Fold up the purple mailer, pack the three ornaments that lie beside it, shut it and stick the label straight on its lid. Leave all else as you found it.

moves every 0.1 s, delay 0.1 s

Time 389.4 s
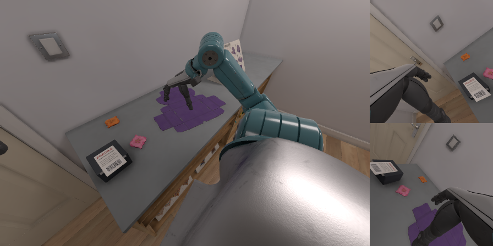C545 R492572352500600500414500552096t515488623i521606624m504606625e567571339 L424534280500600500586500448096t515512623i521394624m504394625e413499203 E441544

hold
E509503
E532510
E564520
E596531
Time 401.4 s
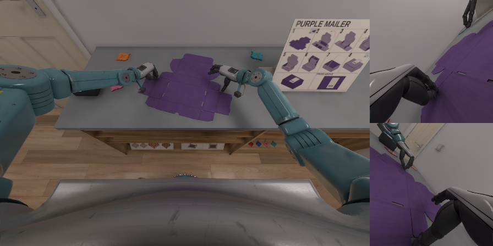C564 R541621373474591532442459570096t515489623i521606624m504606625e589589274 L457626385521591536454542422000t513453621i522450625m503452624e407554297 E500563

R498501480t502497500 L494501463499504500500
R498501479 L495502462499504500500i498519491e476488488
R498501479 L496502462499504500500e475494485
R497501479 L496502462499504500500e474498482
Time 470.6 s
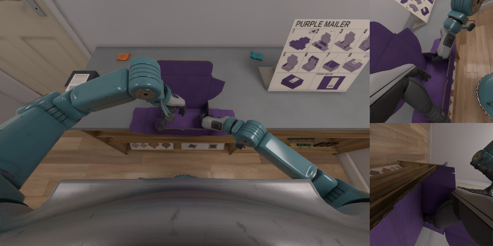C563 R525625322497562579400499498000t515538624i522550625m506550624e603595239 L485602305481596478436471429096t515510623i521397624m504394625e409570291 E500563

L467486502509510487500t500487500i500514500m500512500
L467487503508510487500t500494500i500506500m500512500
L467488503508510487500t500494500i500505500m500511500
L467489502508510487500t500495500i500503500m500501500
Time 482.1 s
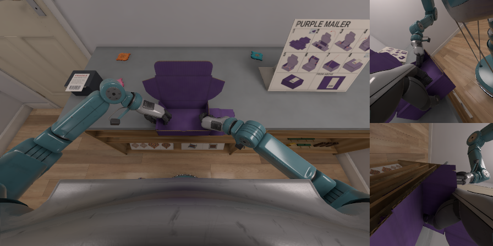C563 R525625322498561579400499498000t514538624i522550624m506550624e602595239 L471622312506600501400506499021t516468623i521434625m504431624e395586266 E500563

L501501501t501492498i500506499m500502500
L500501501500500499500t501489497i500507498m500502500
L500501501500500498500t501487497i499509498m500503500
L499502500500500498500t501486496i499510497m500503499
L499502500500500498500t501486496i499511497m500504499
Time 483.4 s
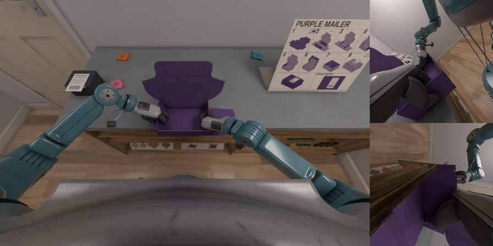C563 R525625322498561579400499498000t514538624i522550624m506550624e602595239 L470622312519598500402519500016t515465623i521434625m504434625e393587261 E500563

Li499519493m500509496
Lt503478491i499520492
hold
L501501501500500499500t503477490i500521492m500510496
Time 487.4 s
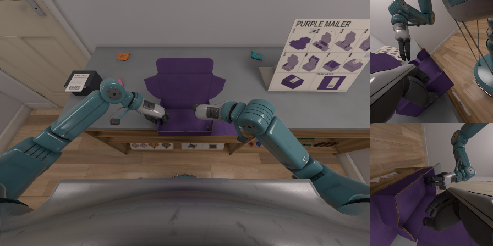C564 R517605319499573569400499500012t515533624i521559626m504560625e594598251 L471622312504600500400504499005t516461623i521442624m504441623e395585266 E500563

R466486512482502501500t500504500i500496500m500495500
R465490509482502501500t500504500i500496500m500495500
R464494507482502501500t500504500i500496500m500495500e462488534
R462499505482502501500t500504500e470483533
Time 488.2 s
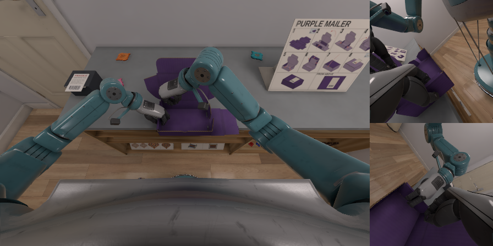C564 R487600324501597522400500507000t515540625i521552625m504550625e564588284 L471622312504600500400504499005t516461623i522442625m505441623e395585266 E500563

R464504503484502501500t501507497i500494497m500498499
R477503502490501501500t501502500i500497499m500500501
R492501501496501501500t501502499i500498499
Rt500502499
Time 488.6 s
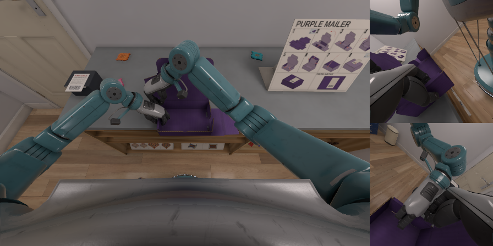C564 R473602324501600500400501509000t515542624i521551625m504549625e551582289 L471622312504600500400504499004t516461623i522442625m505441623e395585266 E500563

Rm500500499
hold
R501505500
R502514500
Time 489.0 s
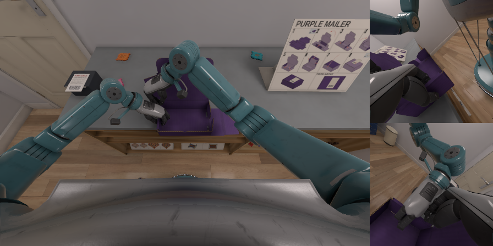C564 R473602324500600500401500510000t515541624i521551625m504549624e551582289 L471622312504600500400504499005t516461624i522442625m505441623e395585266 E500563

R502518500
R501516500
R501512500
R501509500
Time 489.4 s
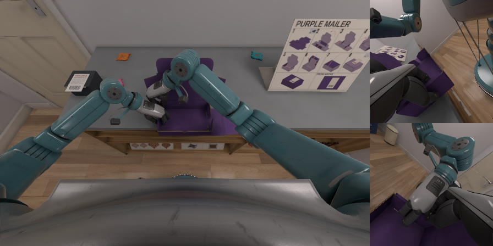C564 R473608324500600500401500510000t515541624i521551625m504549624e552585287 L471622312504600500400504499005t516461624i522442625m505441623e395585266 E500563

R501508500 Lt501486495m500506498
R502508500
R503510500
R502509500i500499500
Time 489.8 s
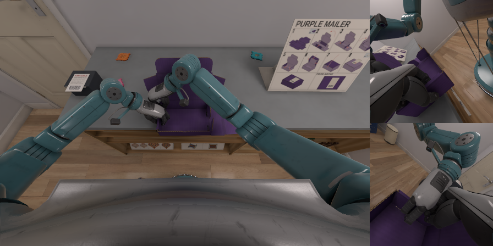C564 R474611324500600500401500510000t514540624i521549625m504549624e553586286 L471622312504600500400504499004t516461624i521442625m505442623e395585266 E500563

R501508500
R501507500m500501501
hold
hold
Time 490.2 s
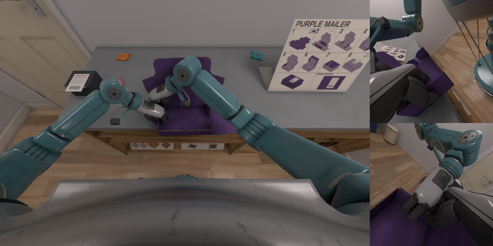C563 R474612325499600501401499510000t514540624i521550625m504547623e554587286 L471622312504600500400504499004t516462624i521443625m505442623e394585266 E500563

R500500500
R499494500t500503499
R497489500
R497485500
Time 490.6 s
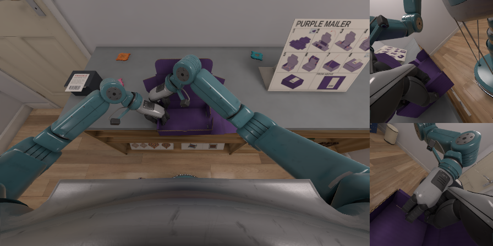C564 R474612324500600500401500510000t514540624i521550625m504548624e554586286 L471622312504600500400504499004t516462624i521442625m505442623e395585266 E500563

R498485500
R498487500
R499492500
hold
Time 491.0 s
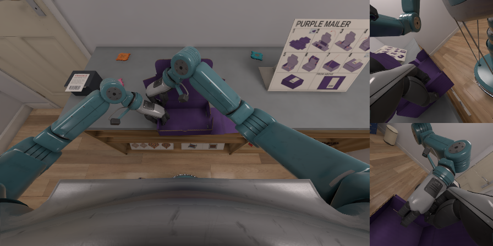C564 R473606324500600500401500510000t514540624i521550625m504549624e552584288 L471622312504600500400504499004t516462624i521442625m505442623e395585266 E500563

R500500500 Li499509497m500506497
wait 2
R498506501500499500500t501503499
R496510502500498500500
R497511501
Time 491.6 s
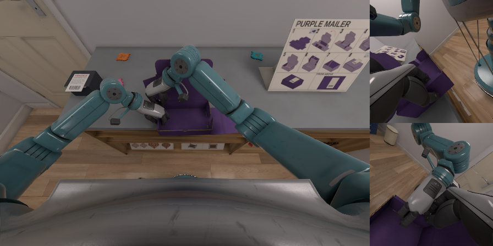C564 R473606324500600500400500510000t514540624i521550625m504549624e552584288 L471622312504600500400504499004t516461624i521442625m504442623e395585266 E500563

R499509500
R501508500
R501508501
R501507501
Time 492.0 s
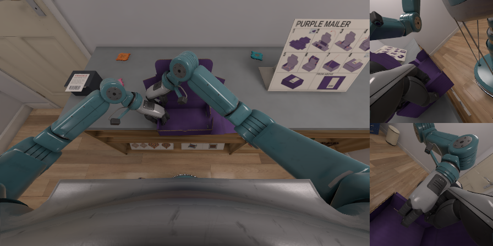C564 R472610325500600500400500508000t515541624i521550625m504549624e552585287 L471622312504600500400504499004t516461624i521442625m504442623e395585266 E500563

R503509501
R504512501
R505514501
hold
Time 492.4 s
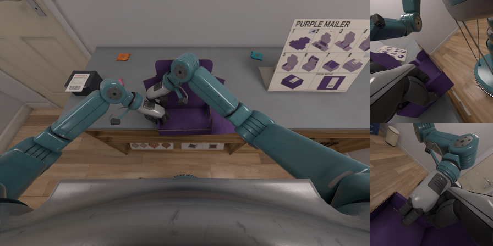C563 R472610325499600500400499508000t515540624i521549625m504549624e552585287 L471622312504600500400504499004t516461624i521442625m504442623e395585266 E500563

Rt500503499
R504514501i500501500
hold
hold
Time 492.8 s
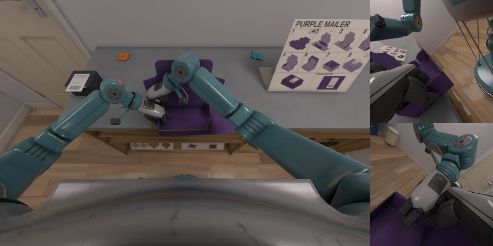C563 R472610325498600500400498508000t514540624i521548625m504549624e552585287 L471622312504600500400504499004t515461624i521442625m504442623e395585266 E500563

R505514501 Lt501493498i500505499m500503498
Lt500499500i500501500m500501500
Lt500501500i500499500m500499500
R505514501 Lt500502500i500499500m500499500
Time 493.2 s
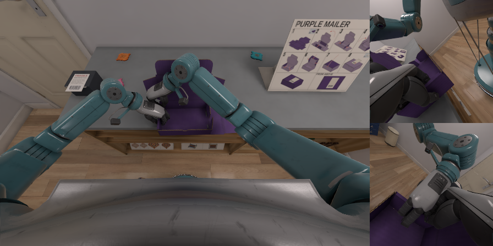C563 R472610325498600500400498508000t514540624i521549624m504549624e552585287 L471622312504600500400504499005t515461624i521441625m504441624e395585266 E500563

Lt500502500i500498500m500498500
Lt500503500i500497500m500497500
Lt500510500i500491499m500491500
Lt500516500i500486500m500485501
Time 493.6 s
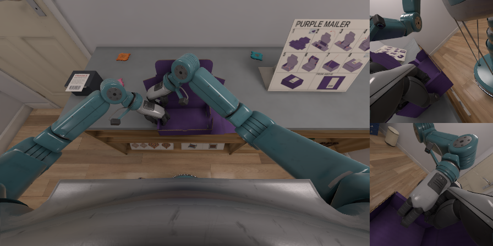C563 R472610325498600500400498508000t514540624i521549624m504549624e552585287 L471622312504600500400504499011t515464624i521439626m504439624e395585266 E500563

Rt500502499 Lt500520500i500483500m500483501
Lt500520500i500482500m500482501
Lt500515500m500487500
Li500493500m500493500
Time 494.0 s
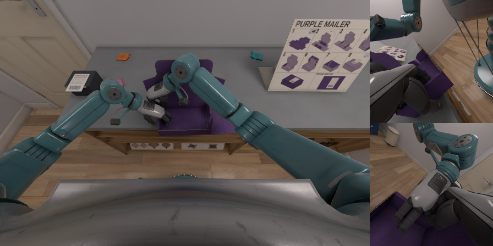C563 R472610325498600500400498508000t514539624i521549624m504549624e552585287 L471622312504600500400504499049t515484624i521420625m504420625e395585266 E500563

Lm500498500
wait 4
R505514501
hold
R505515501 L500501501
Ri501502501
hold
R505516501
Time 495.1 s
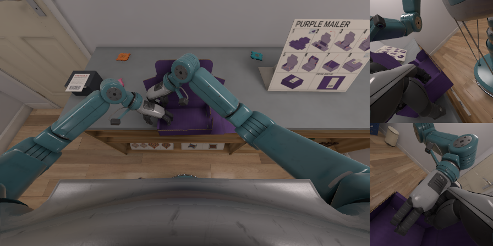C563 R472610325498600500400498508000t514539623i521549624m504549624e552585287 L471622312504600500400504499065t515493624i521413625m504413625e395585266 E500563

L500501501
R506516500
Ri500502501
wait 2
R510495499502503503500t501500500i501505501m500503501
R518476498504505509500t500487501i501516503m500512502e527508494
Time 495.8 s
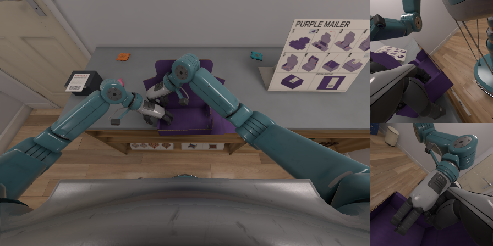C563 R473610325498600501400498509000t514539623i522549625m504549624e552586287 L471622312504600500400504499065t515493624i521413625m504413625e395585266 E500563

R532468496505506515500t500473501i502531502m500525502e543511488
R547477493505505515500t500472500i500527500m500526500e552515477
R556488491505505514500i499518498m500517499
R558492491504505514500i498508498m500512499
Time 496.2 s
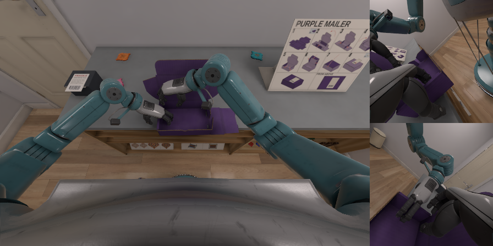C564 R488600323479597509404477516047t514514624i523578627m504574626e568590281 L471622312504600500400504499065t515493624i521413625m504413625e395585266 E500563

R558493491504505514500t500498500
R558494491504505513500
R557497490504505513500 L505499503500500504500
R557501487505505514500t501500500e541499441 L511498506500500508500
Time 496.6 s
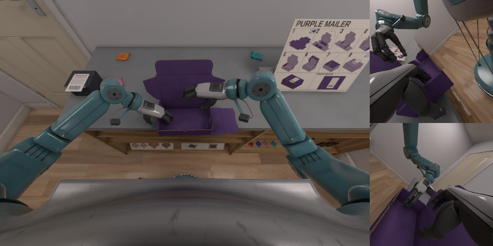C564 R511597319461590518412458521058t514510624i521584625m504582625e591595263 L471622312503600500400503499065t515493624i521413625m504413625e395585266 E500563

R556505484505506514500t501501500i500499500e533497435 L514497507500499509500
R555508481504506514500e524494434 L513498507500499509500
R554510479504505513500e513494436 L509500505500499507500
R554513479505505513500e500498440 L505504503500500504500
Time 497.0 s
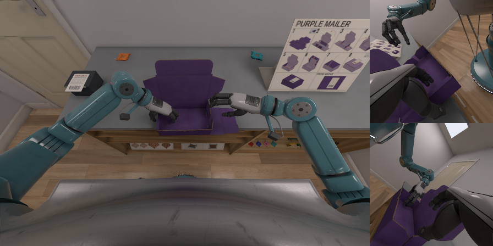C564 R531598313447581526422442523057t515511624i521583625m504583625e605593237 L475621315492600500400492498065t515493624i521413625m504413625e401585273 E500563

R550519478505506514500 L502507501500500502500
R545527477505506515500 L500508501
R535539478505506515500 L500508500
R524549479505506515500 L500507500
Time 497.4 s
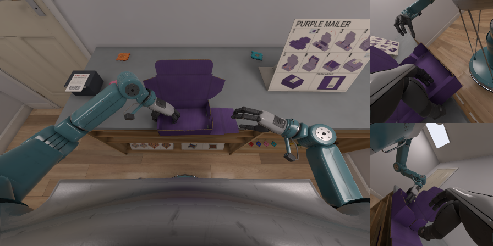C564 R553606303433564538440424524057t515511624i521583625m504583625e601594214 L476624316488599500401488498065t515493624i521413625m504413625e404585275 E500563

R516554480504505514500 L500507500
R512556480504505513500 L500507500
R511556481504505513500 L499509500
R509555483504505512500 L498511500i499498500
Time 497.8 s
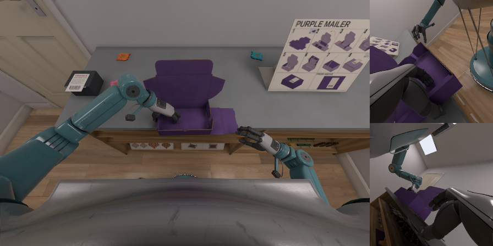C563 R559628295425547547459412522057t515511624i521583625m504583625e588600209 L477625316489599500401489498064t515493624i522415625m504414625e404586274 E500563

R503548491503503508500 L498511499i499497500
R497539499501501504500
R497523503 Li499495501m500498501
R498509502 Lm500497501
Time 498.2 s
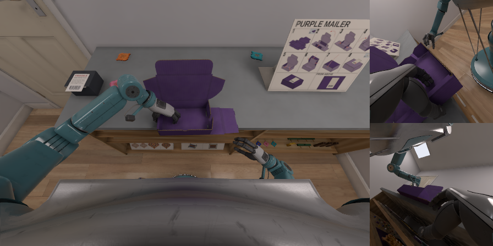C563 R561645292423537552469407520057t515511624i521583625m504583625e582605219 L477625316491600500400491498063t515493624i521416625m504415625e403586274 E500563

Li499494501
L498511500m500497501
Li499493500m500497501
R500500507 Li499492500
R500499518
